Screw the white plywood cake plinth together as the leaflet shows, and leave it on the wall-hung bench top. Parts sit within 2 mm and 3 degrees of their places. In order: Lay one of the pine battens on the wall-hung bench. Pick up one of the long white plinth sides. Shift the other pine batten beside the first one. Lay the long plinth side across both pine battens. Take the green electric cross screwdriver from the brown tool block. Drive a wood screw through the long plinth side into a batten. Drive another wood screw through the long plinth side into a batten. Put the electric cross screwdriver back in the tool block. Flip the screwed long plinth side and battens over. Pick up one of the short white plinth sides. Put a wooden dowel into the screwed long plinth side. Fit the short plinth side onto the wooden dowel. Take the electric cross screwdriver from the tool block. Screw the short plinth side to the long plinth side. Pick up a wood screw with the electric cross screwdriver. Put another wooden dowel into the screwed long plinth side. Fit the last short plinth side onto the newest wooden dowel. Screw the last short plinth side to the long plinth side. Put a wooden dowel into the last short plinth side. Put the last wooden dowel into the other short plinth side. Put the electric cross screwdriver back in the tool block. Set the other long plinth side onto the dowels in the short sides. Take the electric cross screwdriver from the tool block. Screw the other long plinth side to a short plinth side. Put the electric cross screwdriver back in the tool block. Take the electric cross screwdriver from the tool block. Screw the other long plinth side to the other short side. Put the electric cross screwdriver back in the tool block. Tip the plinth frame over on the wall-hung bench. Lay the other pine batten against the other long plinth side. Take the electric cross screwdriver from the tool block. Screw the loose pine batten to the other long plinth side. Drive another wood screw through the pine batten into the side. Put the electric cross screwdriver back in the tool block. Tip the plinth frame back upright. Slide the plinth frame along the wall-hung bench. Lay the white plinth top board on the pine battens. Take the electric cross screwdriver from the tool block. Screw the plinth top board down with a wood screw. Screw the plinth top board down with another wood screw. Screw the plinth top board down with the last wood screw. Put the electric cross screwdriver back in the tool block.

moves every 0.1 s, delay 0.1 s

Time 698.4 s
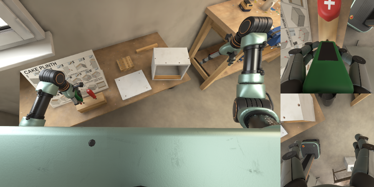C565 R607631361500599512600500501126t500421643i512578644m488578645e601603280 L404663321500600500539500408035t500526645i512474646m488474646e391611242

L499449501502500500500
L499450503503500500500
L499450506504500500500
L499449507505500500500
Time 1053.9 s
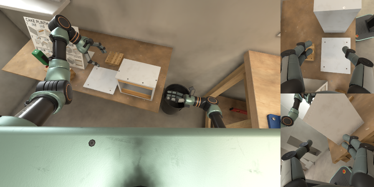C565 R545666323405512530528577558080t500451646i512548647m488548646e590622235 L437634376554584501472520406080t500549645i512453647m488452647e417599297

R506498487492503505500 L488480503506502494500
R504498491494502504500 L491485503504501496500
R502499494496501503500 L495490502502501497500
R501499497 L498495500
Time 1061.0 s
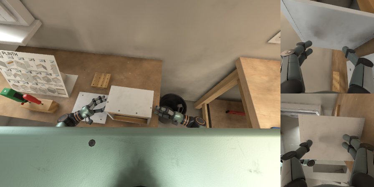C565 R525666303407500538504599510080t500451646i512548647m488548646e576622214 L448666313587500549505599491080t500549645i512453647m488452647e406618222

R497499500 L504499498
R495500500 L506499498
R493500500 L508499498
R492499500 L509499498
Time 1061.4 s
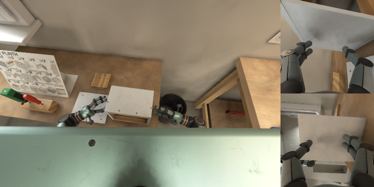C565 R523666303407500538504599510080t500451646i512548647m488548646e574622214 L449666313587500549505599491080t500549645i512453647m488452647e408618221

R492499501 L508500498
R493499500 L507500499
R495500500 L506499499
R496499500 L506499499
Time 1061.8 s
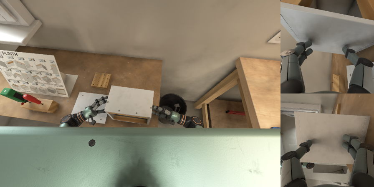C565 R521666303408500538504599510080t500451646i512548647m488548646e572623214 L452666312587500549505599491080t500549645i512452647m488452647e409619220

R495499500
L506498499
Rm500501501
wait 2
R494499500 L508498498
R492499501 L510498498
R490499501 L512498498
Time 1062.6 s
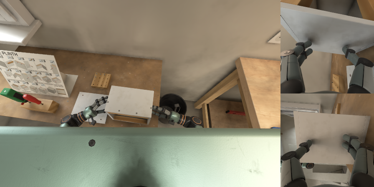C565 R521666303407500538505599510080t500451645i512548647m488548646e572623214 L452666312587500549505599490080t500549645i512452646m488452647e409619220

R489499501m500501502 L512498498t500500501
Rm500502502 L513498498
Rt500502501
Li500502501
R488498502
Rm500503502 Lt500501501
Rt500503501m500503503
Li500503502
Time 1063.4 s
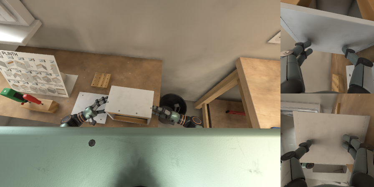C565 R520666303407501537505599510081t500450645i512548647m488547646e572623214 L452666312587501550505599490080t500548645i512451646m488452647e409619220

Rm500503503
R488499502t500503501m500504502 Lt500502500
Li500503502
hold
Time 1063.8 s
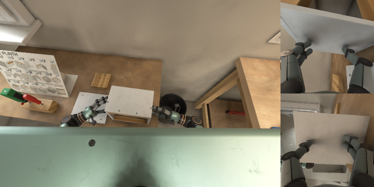C565 R521666303407501537505599510080t500450645i512548647m488547647e573623214 L452666312587501550505599490080t500549645i512451646m488452647e409619220

R488498502 Li500503502
R488497502500501501500 L513497498i500504502
R488496502500501500500t500503501m500504501 L513494498
R488494502m500504501 L513492498
R488492502 L513490498t500500501
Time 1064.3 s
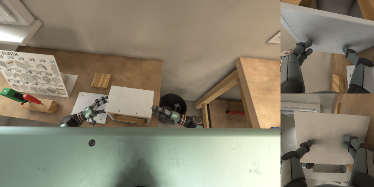C565 R521665303407501537505599510079t500453645i512548647m488549647e573622213 L452666312587500550506599490081t500551645i512454646m488452647e409618219

R488490502 L513490498i500500502
R490489506497501500500t500497501m500498501 L514488501497501500500t500496501i500497503
R491488512491501501500t500493501m500495501 L515486507492501501500t500494501i500494503
R492488516487500502500t500491501m500493501 L516485512488502502500t500492501i500492502
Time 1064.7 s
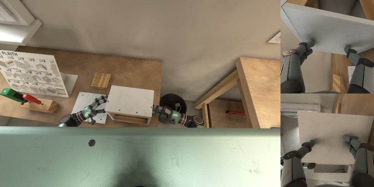C565 R521662304407502538504600506076t500459645i512548647m488556647e574622212 L453663313587502550506599486082t500555646i512460647m488452647e408617218

R492488517485500502500t500489501m500491501 L517486513486502503500t500491501i500490502
R492489517485500501500t500488501m500490500 L517487513486501502500t500491500i500489501
R492489517485500501500t500488501m500490500 L517487512486501502500t500492500i500489501
R492490517485500502500t500489501m500491501 L517488512486501502500t500493500i500490501
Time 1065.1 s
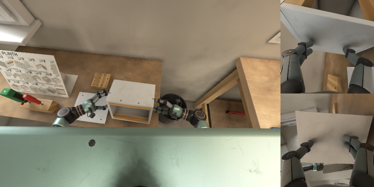C565 R522659309407507536501599484078t500454645i512548647m488551646e576622215 L454660318586516548502594465079t500550646i512455647m488452647e404616218

R492492517485500502500t500490501m500492501 L516489512487502502500i500491501
R492493517485500502500 L516490513487502502500
R492493517485500501500 L517491513486502502500t500498500i500495500
R493494516485500501500t500495501m500497502 L517492512486502502500t500500501
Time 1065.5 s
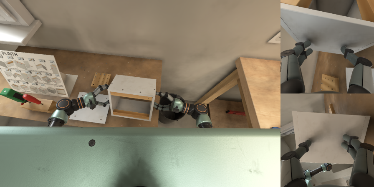C565 R524658315406511534498593463082t500448646i512548647m488545646e578624220 L455658324586528543500584445077t500545645i512449647m488452647e403616223

R492495516485500502500t500497500m500499502 L517493512486502502500t500502500
R492497516485500502500m500500502 L517495512486502502500t500503501i500499501
R492497516485500502500t500499500m500501502 L517495512486502501500t500504501
R492498516485500502500m500501502 L517497512486501501500t500505501i500500501
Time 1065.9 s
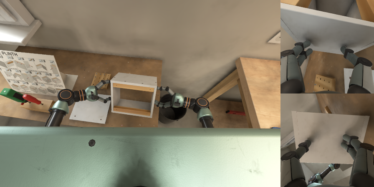C565 R526658321406516531496582444082t500448646i512548647m488545646e579625227 L457658330584540535497570428077t500545645i512449647m488452647e405619230

R491498516485500502500t500499500m500501502 L517498512486501501500
R491499516485500502500m500501502 L517499512486502501500t500505500
R491500516485500503500t500498500 L517499512486502501500i500498501
R491502516485500503500t500497501 L517501512486501501500
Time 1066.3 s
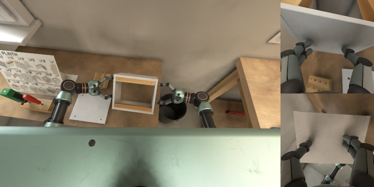C565 R527659327406520527494568427080t500452645i512548647m488548647e579625234 L459659336583550526495552415078t500547646i512452646m488452647e409622240

R490503516485500503500t500496501 L517502512485501501500t500504500
R490503515485499503500t500495501m500498501 L518503511485502500500
R490504515485499503500 L518503511486502500500
R490505515485499503500m500497500 L518505512486501500500
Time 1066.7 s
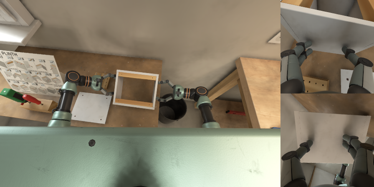C565 R529663333405522521492547412079t500452646i512548647m488549647e578625245 L460662342581558513494530405079t500548645i512452647m488452647e416623254

R489505515485500503500t500494500 L518506512485502500500t500505501
R489506515485500503500 L519506511485502500500
R489507515485499503500 L519507511486502500500t500505500
R489508516485499503500 L520508511485501500500t500506500
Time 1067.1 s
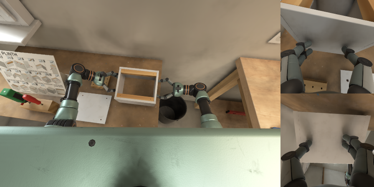C565 R530667338404523516491529405081t500450645i512548647m488548646e578625253 L462666347579561502494510401078t500548646i512452647m488452647e421622265

R489509516485500503500 L520509511485501500500
R487507512488500502500t500497501m500499502 L519507508489502500500
R485503507 L518504502495502499500t500507500
R484501502t500498501m500500502 L517502497
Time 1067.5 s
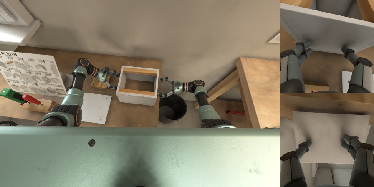C565 R531673343404524512491511401081t500449645i512548647m488547646e576622265 L463672351577563490494492401079t500547646i512450647m488452647e426617278

R483500500500500501500m500501502 L518501495i500500501
R483500501t500499500 L518500496t500504500m500501500
R483499502t500500501 L518500498t500496500i500505500m500504500
R482500503m500502502 L518501498t500491500i500509501m500508500
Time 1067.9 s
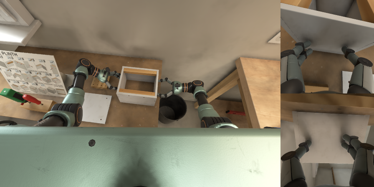C565 R532674343403523512491510401081t500449646i512548647m488546646e576621268 L463673352577563490494491401079t500548645i512449646m488453647e426616281

R482500502 L518502497t500488499i500511500m500510499
R482500501t500501500m500503502 L517501497t500491500i500511501m500505500
L517501497t500495500i500510501m500499500
R482501501t500502500 L517501498t500498501i500509501m500496500
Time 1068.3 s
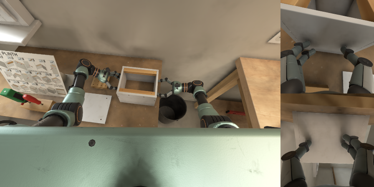C565 R531675344403523512490509401081t500449646i512548647m488546646e575621269 L463674352577563490494491401073t500544645i512448646m488460646e426616281

Lt500500501i500508501m500496500
Rm500504503 L517501497t500500501i500507501m500496500
Rt500502501 Lt500501501i500506501
Rt500503501 Li500505501m500497500
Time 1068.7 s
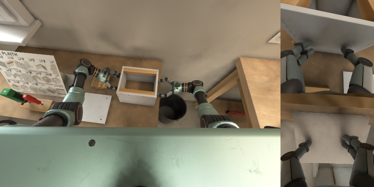C565 R531675344403523511491510401081t500449645i512548647m488547646e575620270 L463674352577563490494491401076t500545645i512449645m488456647e426615282

R484500500501500500500m500504502 L515501497t500502501
R486501500m500504502 L513501497
R490501499t500503501 L509501497i500504501
R493500498 L505501498m500499500
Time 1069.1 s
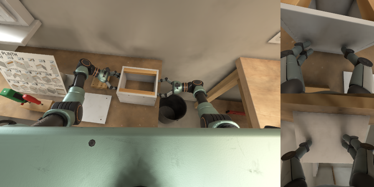C565 R532675344403522511491510401080t500451646i512548647m488548648e575620271 L463674352578562489493491401077t500546645i512449645m488454647e426615282

R497500497 L501501498
R502500497t500503500i500499500m500505500 L497501498t500501500
R505500498t500509499i500494500m500497499 L494500499
R507499498t500516498i500487499m500488498 L493499500t500502500i500500501m500499500
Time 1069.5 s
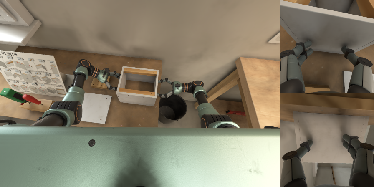C565 R533675343403522511491510401077t500454646i512547647m488551648e576620270 L462674352578561489493492401077t500547646i512452646m488453647e426614283

R506499499t500525496i500480499m500479498 L495499500
Rt500492500i500505500m500501499
Rt500484501 Lm500499500
L499499499
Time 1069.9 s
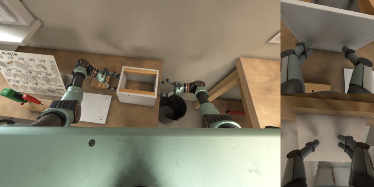C565 R534675343403523511491511401057t500465645i512538647m488540647e577620270 L461674352578561489493492401079t500549646i512452647m488453647e425614283

hold
hold
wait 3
R499498498 L500498498
hold
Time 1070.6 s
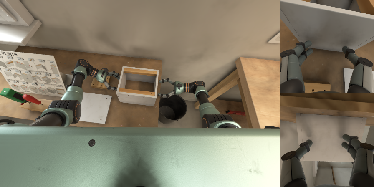C565 R534675343403523511491510401079t500451645i512547646m488547647e577620270 L460674352578561489493492401080t500549646i512452647m488452647e425614283

hold
hold
R502492501502499499500t500505500i500495500m500496500 L496493504500499500500t500496500i500503500m500504500
R504485504505497498500t500513500i500488500m500488500 L491486510500498500500t500488500i500511500m500512500
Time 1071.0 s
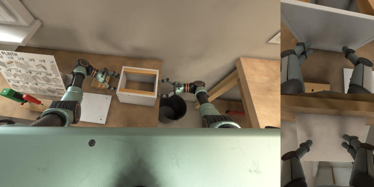C565 R534675343403523511491511401079t500451645i512547646m488547647e577620269 L460674352578561489493492401080t500549646i512452647m488452647e425614283

R507476507508495497500i500488500 L487477517499496501500i500511500m500512500
R508470509510494497500t500511500i500488500m500488500 L487470520497494502500t500491500i500511500m500512500
R509464511513493495500t500503500i500497500m500497500 L492460524493493503500t500491500i500511500m500505500
R508460512514492495500t500516497i500488498m500488498 L498455524489492503500t500495500i500505500m500505500
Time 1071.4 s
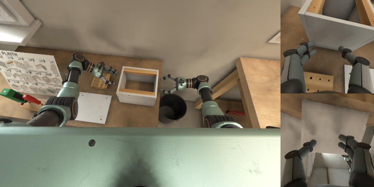C565 R537664346404526507499523403053t500465646i512535646m488535647e580619269 L455664360578563493500488401056t500537646i512463647m488465647e422609288

R507459512514492495500t500502500i500499500m500499500 L506454520486491503500t500495500i500505500m500504500
R505459510515492495500t500515496i500488498m500487498 L513456515484490504500t500490498i500508499m500509499
R502459507515492495500t500497501i500501501m500500501 L519458511484491505500t500498500i500503500m500502500
R500459505515492495500t500497501 L523459509485491505500
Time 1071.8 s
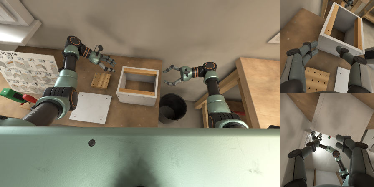C565 R539648351406533502513543411035t500475644i512527645m488527646e583617272 L458645368575565490515468406040t500528645i512471647m488471646e425604296

R498458503516492496500m500504501 L525457510485490505500i500498500
R497460501516493496500 L526458512486489506500t500502500m500499500
R496461500515493496500 L528460516488488508500
R495461499515493497500 L529464519490487509500
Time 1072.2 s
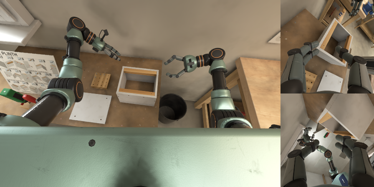C565 R539633353408539500524559423043t500470645i512530646m488529647e585616273 L468630373572568487529453417043t500531646i512470647m488470647e431599301

R495463498515493498500 L526475519493487510500
R495466497514494498500 L522485517496488510500
R496471497511495499500 L518494513497491508500
R496476497509496499500 L514499509498493507500
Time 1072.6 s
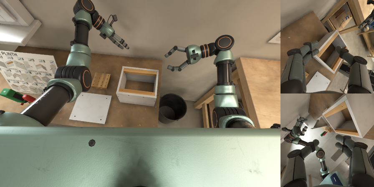C565 R537617352410543500534572440043t500469645i512530647m488530647e586614275 L478619381564577491550450430044t500531646i512470647m488470647e440591308

R497483498506497499500 L509501505498495506500
R497489499504498500500 L506501503499496504500
R498494499 L503500501
R499497499501500500500
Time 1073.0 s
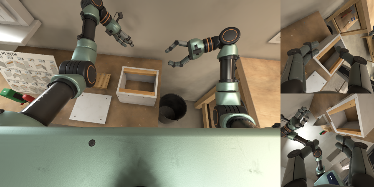C565 R536610352410544501538577449043t500469645i512530647m488530647e586613277 L483620385558581493560452436044t500531646i512470647m488470647e445587310

hold
L499499498
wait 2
L499499498
R499499498
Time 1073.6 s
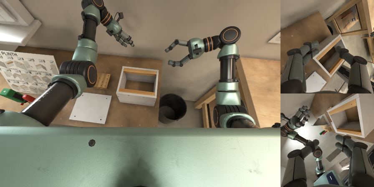C565 R536610352410544501538578450043t500469645i512530647m488530647e586613277 L483620385558582494561453436044t500531646i512470647m488470647e446587310

L499499498
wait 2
B499502500
B496507499
B491514497
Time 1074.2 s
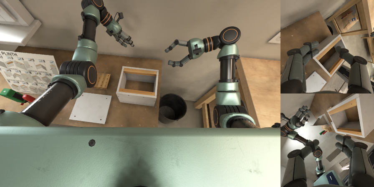C565 R536610352410544501538578450043t500469645i512530647m488530647e586613277 L483620385557582494561453436044t500531646i512470647m488470647e445587310

B486522496
B482531495
B477538493
B474543492
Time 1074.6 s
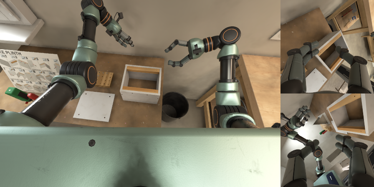C565 R535610352410544501537578450043t500469645i512530647m488530647e583613275 L482620384557582494561453436044t500531646i512470647m488470647e442588308

B471549491
B469553491
L499499499 B466557490
B464559490
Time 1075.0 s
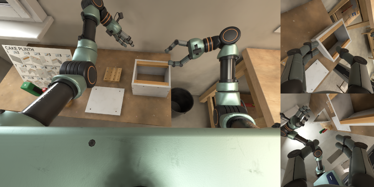C565 R535610352410544501537578450043t500469645i512530647m488530647e586613277 L483620384557582494561453436044t500531646i512470647m488470647e445588309

B464560489
B463561489
B464560489
B465559490
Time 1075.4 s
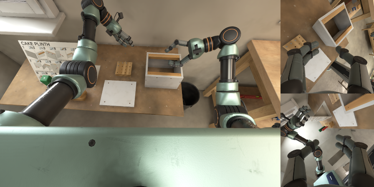C565 R536610352410544501538578450043t500469645i512530647m488530647e587613277 L483620385558582494561453436044t500531646i512470647m488470647e445587310

B467556490
B469552491
B472547492
B474543492
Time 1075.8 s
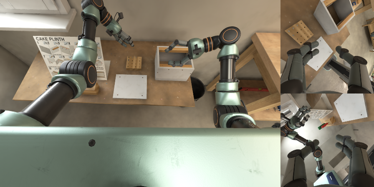C565 R536609352410544501538578450043t500469645i512530647m488530647e585613276 L483620385558581494560452436044t500531646i512470647m488470647e444587309

B478536493
B483528495
B487522496
B492514497
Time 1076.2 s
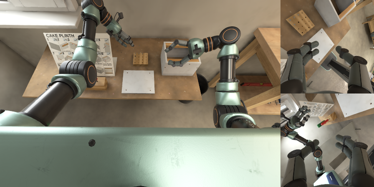C565 R536609352410544501538578450043t500469645i512530647m488530647e587613278 L483620385558581494560452436044t500531646i512470647m488470647e446587311

B496506499
hold
hold
hold
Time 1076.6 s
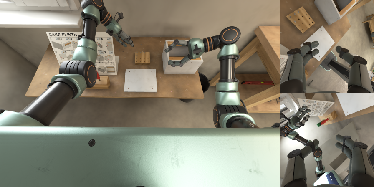C565 R536610352410544501538578450043t500469645i512530647m488530647e587613277 L483620385558581494560452436044t500531646i512470647m488470647e446587310

hold
hold
hold
hold
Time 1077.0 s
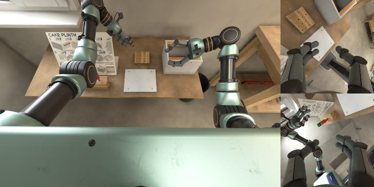C565 R536610352410544501538578450043t500469645i512530647m488530647e587613277 L483620385558582494561453436044t500531646i512470647m488470647e445587310

hold
R502505503502499498500 L499504497499498501500
R504511507504497496500 L497510495499496502500
R504520512505495493500 L496518492498494503500
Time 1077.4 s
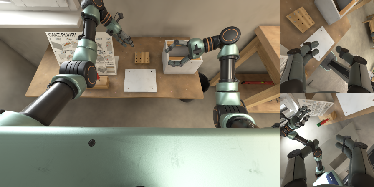C565 R536611353411545501539578451043t500469645i512530647m488530647e586613277 L483620385557582494561453437044t500531646i512470647m488470647e445588309

R504528516507494491500 L495524491497492504500
R501537518508494489500 L494530490496490505500
R497543517508494487500 L494532489496489505500
R491545514507495485500 L493533488496489505500
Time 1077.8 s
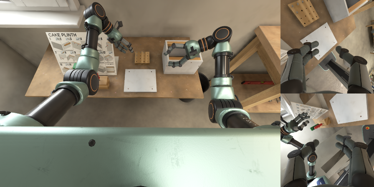C565 R538625360418557498553576463043t500469645i512530647m488530647e578611284 L481632381552585497572454448044t500531646i512470647m488470647e446597303

R487545512507495484500 L493534488495489506500
R484542510506496483500 L493533489495489506500
R482538509505496483500 L493533488496489506500
R481534507505495483500 L493533488496488506500
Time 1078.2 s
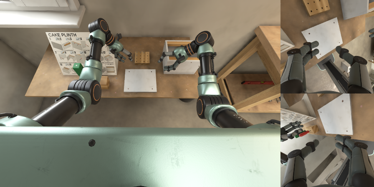C565 R533643365431572498570566473043t500469645i512530647m488530647e569611287 L478645377546589499582457462044t500531646i512470647m488470647e447602298

R481531506504494483500 L494533488496488506500
R484527504503493484500 L494531489496489505500
R487526503503493485500 L495530490496490505500
R493525501504493487500 L495526491497491505500
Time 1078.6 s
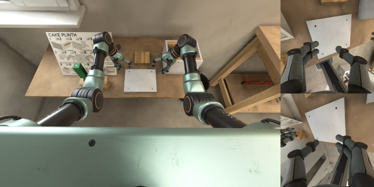C565 R526657368450586497586549484043t500469645i512530647m488530647e557610290 L475660373539592500590462480044t500531646i512470647m488470647e448608293

R497525499504494489500 L496524491497492504500
R502525498504495491500 L497521492497493504500
R505523497504496494500 L497516494498494503500
R507520497503497495500 L498514494498495503500
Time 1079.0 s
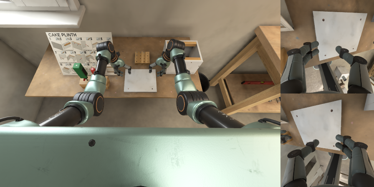C565 R525668369465594497593535494043t500469645i512530647m488530647e551609290 L473671370533594500594467493044t500531646i512470647m488470647e449610290

R506515497502498497500 L497511496499496502500
R504510498502498498500 L498507497499497501500
R503507498 L499504497
R502503498501500499500 L500501498500499501500
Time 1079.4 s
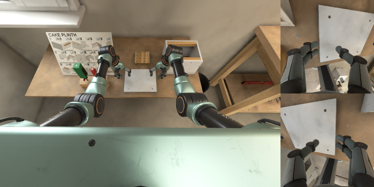C565 R527676368470595499595530499043t500469645i512530647m488530647e550610289 L472676368530595500595470499044t500531646i512470647m488470647e449611289

hold
hold
hold
hold
hold
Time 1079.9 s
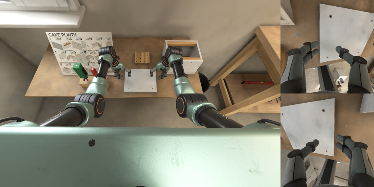C565 R528677368470596500596530500043t500469645i512530647m488530647e551610289 L472677368529596500596471500044t500531646i512470647m488470647e449611289

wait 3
R500500499 L500500499
R500502499 L500502499
R500504499 L500504500500501500500
R500505499 L500505500
R499507499 L500507500
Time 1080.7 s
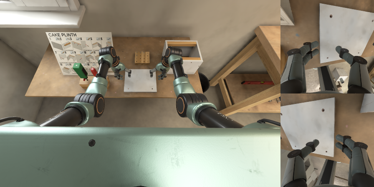C565 R528678368470596500596530500043t500469645i512530647m488530647e551610289 L472678368529596500596471500044t500531646i512470647m488470647e449611289

R499508499 L500508499
R499507499500501500500 L500508499
R500507499 L501508499
R500508499 L501508499
